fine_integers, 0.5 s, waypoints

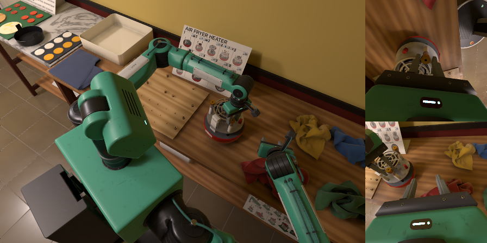R 567 -216 1101, 69 42 -59, 52 -85 0, 52. L 573 -23 1047, 0 -1 -100, -96 27 0, 31. Base. Camera -10 -323 1887, 40 43 -81, 74 -67 1
56722,-21634,110075,-25029,-7039,-12736,5193,57333,-2277,104657,18872,-25024,53,3129,0,0,0

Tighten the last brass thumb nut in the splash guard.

56714,-21660,110085,-24978,-7130,-12752,5193,57337,-2266,104703,29161,-11592,110,3129,5,21,-2
